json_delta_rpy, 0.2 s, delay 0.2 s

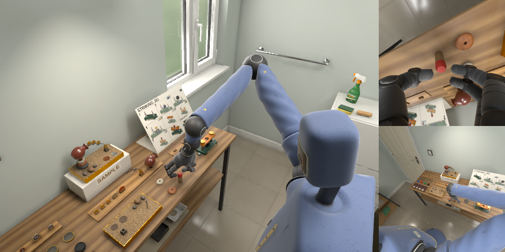R 664 -202 65, 34 -4 -94, 48 87 14, 34, tips 0 -29 159, 15 28 160, -15 28 160. Base. Camera 120 515 995, 45 -68 -58, -83 -55 0

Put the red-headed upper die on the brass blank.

{"arm": {"position": {"x": -0.4, "y": 0.8, "z": -4.6}, "grip": 0.14, "thumb": {"thumb_x": 0.0, "thumb_y": -1.1, "thumb_z": -1.0}, "index": {"index_x": 0.0, "index_y": 1.4, "index_z": -1.0}, "middle": {"middle_x": 0.0, "middle_y": 1.4, "middle_z": -1.0}}}
